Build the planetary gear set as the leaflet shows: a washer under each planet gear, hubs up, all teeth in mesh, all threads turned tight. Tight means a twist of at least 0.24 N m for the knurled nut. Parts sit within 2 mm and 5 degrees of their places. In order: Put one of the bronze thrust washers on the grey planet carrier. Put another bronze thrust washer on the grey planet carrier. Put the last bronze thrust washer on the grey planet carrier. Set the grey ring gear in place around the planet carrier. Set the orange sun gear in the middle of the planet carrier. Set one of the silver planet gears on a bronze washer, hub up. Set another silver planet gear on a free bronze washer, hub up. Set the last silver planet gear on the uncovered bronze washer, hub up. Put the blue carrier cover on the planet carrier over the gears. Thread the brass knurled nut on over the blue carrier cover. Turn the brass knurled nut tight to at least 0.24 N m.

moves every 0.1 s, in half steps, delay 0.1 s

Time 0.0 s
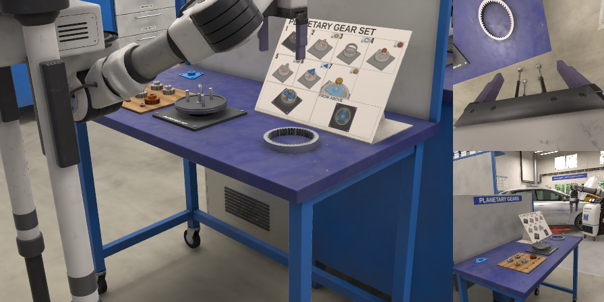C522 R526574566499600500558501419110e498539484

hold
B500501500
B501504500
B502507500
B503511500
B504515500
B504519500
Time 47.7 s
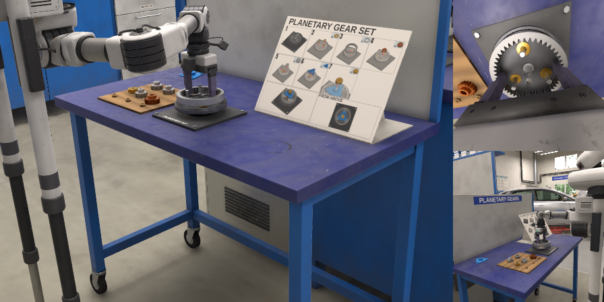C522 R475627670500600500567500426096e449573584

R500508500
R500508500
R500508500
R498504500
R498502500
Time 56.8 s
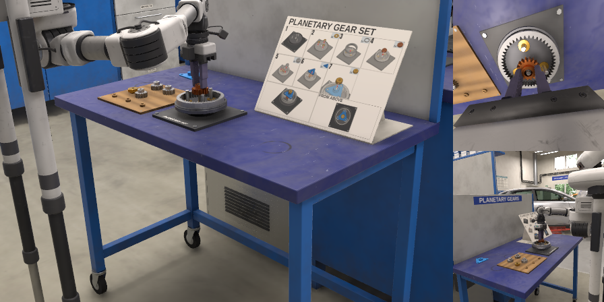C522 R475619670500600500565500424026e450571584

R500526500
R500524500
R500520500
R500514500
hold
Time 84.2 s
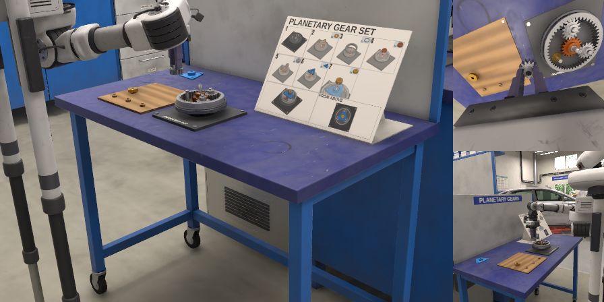C522 R458608689500600501560500420019e461563603

R538508418e451510427
R529522439e456490444
R516534465e470486468
R506536485
R500524498
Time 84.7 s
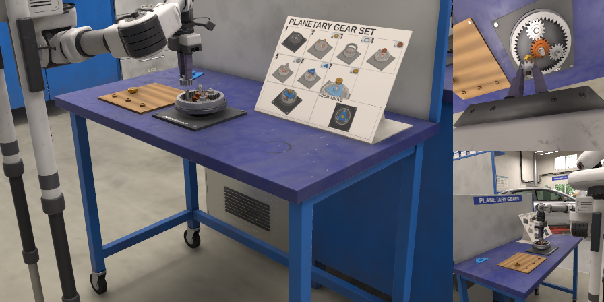C522 R465613673500600500559500419019e450564586

hold
R500500500
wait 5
R500502500
R500506500500498500500
R500510500
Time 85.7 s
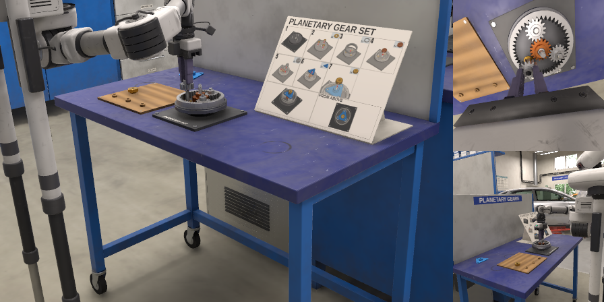C522 R465616673500600500559500419019e449565585

R500510500500498500500
R500510500
R500512500
R500512500
R500512500
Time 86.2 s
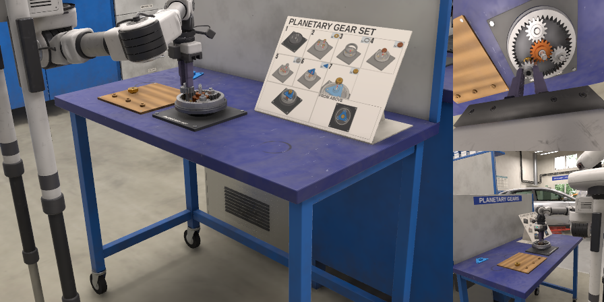C522 R465618673500600500560500420019e449566585

R500512500
R500512500
R500510500
R500510500
R500512500
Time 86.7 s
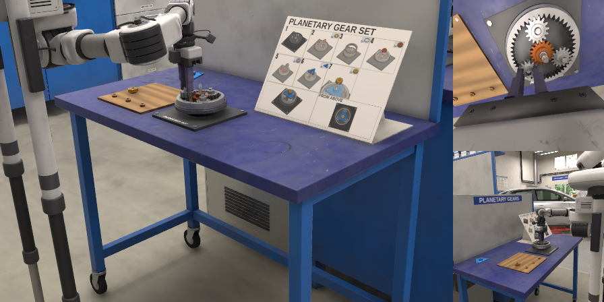C522 R465622673500600500560500420019e450568585

R500512500
R500510500
R500510500
R500508500
hold
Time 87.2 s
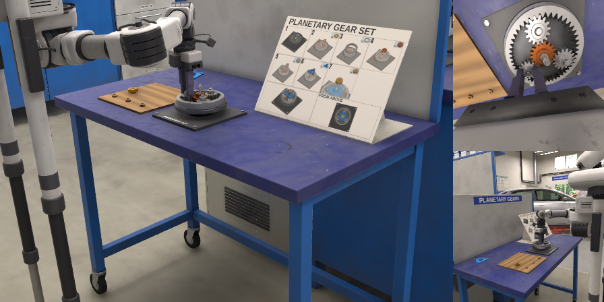C522 R465625673500600500560500420019e450570585

R500502500
hold
hold
hold
R500502500500500500510
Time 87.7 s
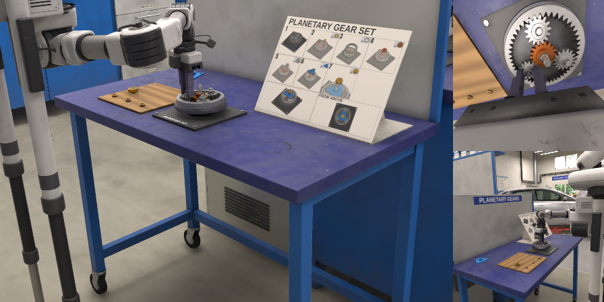C522 R465625673500600500560500420019e450570585

R500502500500500500508
hold
hold
hold
hold
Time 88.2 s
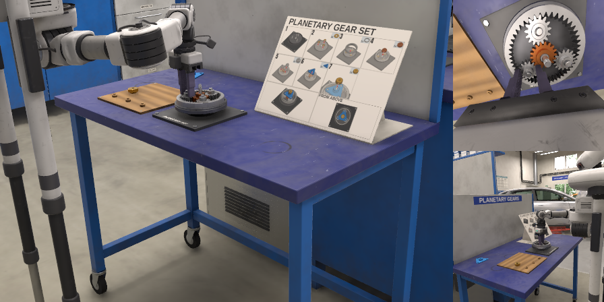C522 R465625673500600500560500420027e450570585

hold
hold
R500478500
R499456504500500500517
R500436518
R499434539
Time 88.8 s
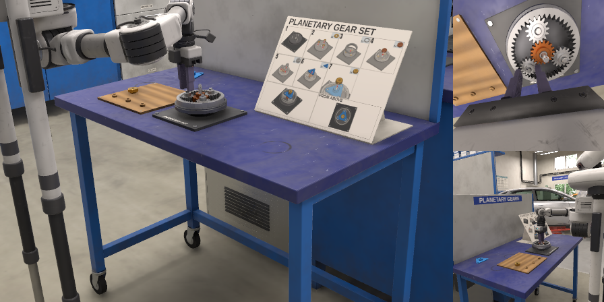C522 R465620674500600500560500420027e450568585

R500458570
R498490596
R497510608
R497512610
R497512608
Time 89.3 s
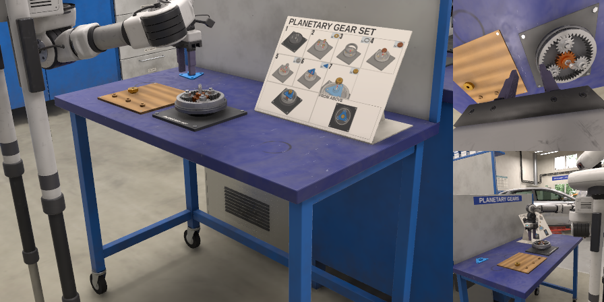C522 R465614695500600500560500420044e460561602

R499512609
R499512609
R499510611
R497510608
R497510608
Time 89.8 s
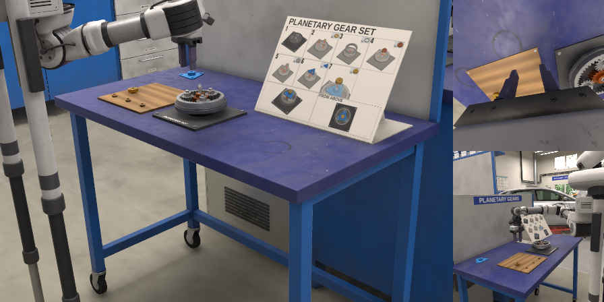C522 R464617723499600499560500420044e469561630

R497512608
R499510611502500499500
R499510609
R499510609
R499512609
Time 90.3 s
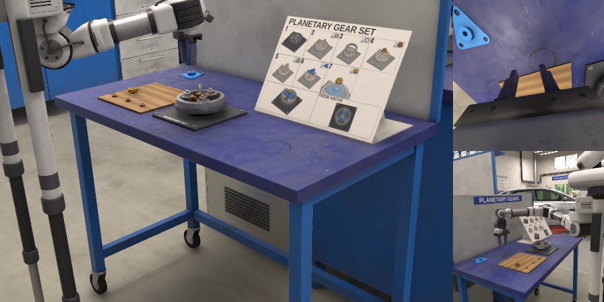C522 R463619750500600500560500420044e469562658

R499512609
R499510609
R499510609
R499516602
R499522590
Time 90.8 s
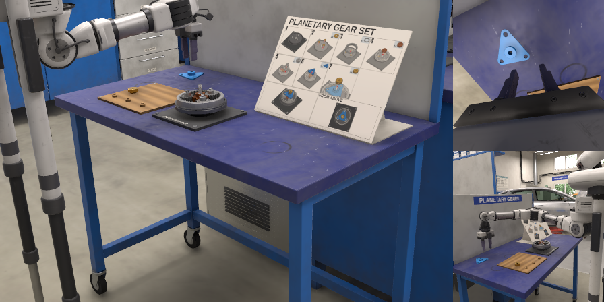C522 R462622778499600499560500420044e460566686

R500530560
R501534529
R504526507
hold
hold
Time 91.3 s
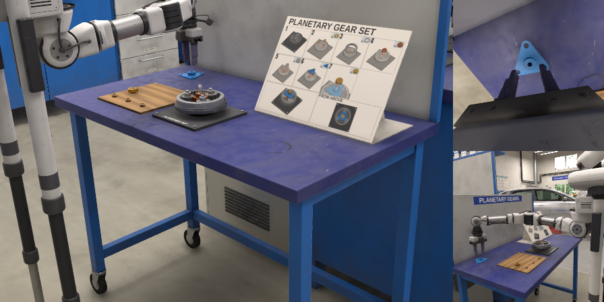C522 R462629789500600500560500420044e452571699

hold
R500500500
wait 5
R501516496
R501534494
R501542494
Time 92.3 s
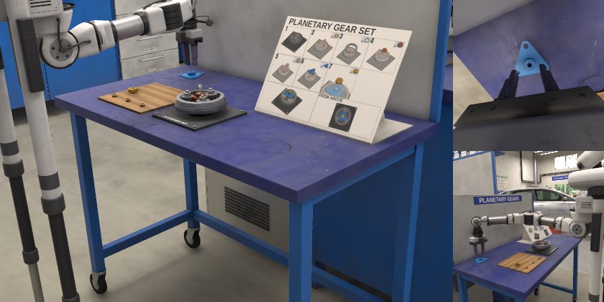C522 R462631788500600500560500420044e452571699

R500538498
R500528500
R500522500
hold
hold
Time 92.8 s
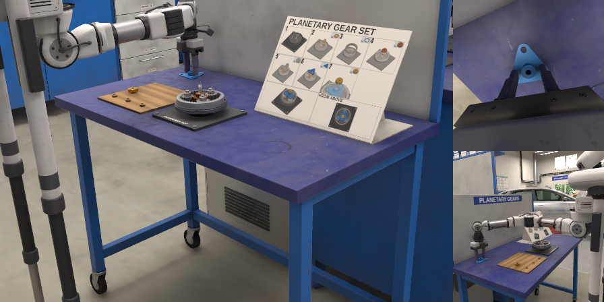C522 R462639788500600500560500420044e453575698

R500500500
R500500500500500500474
hold
hold
hold
hold
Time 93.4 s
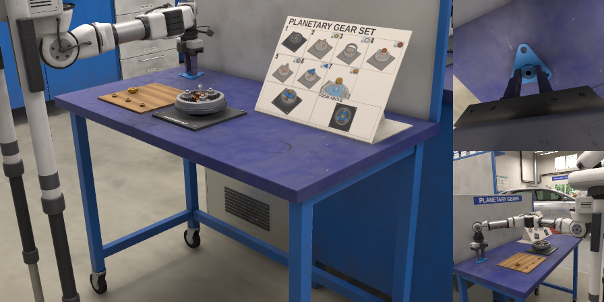C522 R462639788500600500560500420030e453575698

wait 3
R500478500
R500454500
R500424500
R499406494
R502400476
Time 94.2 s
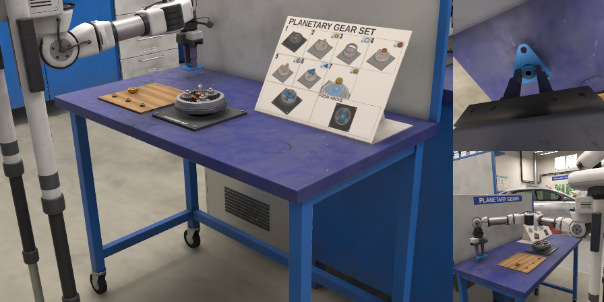C522 R462629788500600500560500420030e453571698

R503412451500498500500
R508440424
R510466404500498500500
R513486392500496502500
R512494390
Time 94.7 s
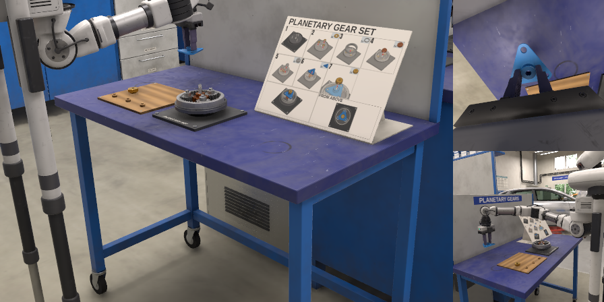C522 R464612771501600501561500421030e460561684

R512498390498498501500
R512498390498498500500
R512498390
R512498390500496502500
R511498392
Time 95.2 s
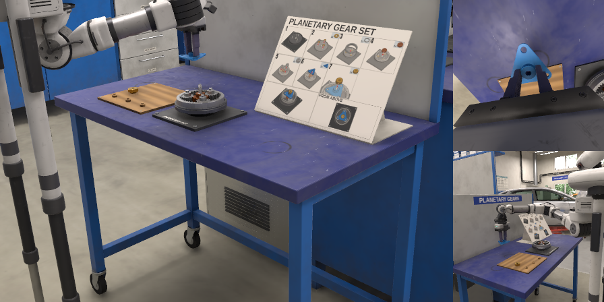C522 R467611743501600501563500422030e469559656

R509498391500496502500
R510498389
R512498390498498501500
R512498390498498501500
R512496390498496500500
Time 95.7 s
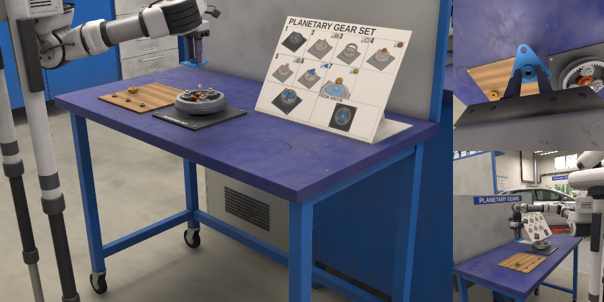C522 R470611716500600500565500424030e468559628

R512496390500496500500
R511496392
R511498392500498502500
R511498392498496501500
R511496394
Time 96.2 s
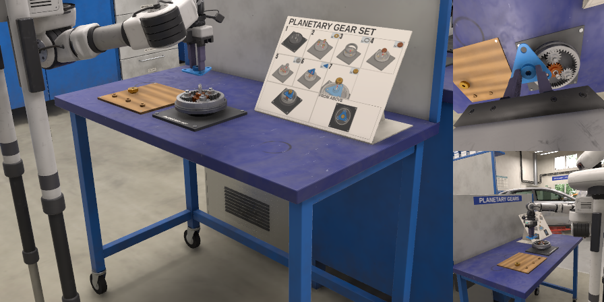C522 R473610688500600501567501426030e460562602

R510498404500498500500
R505510433500498500500
R502522464
R501520486
hold
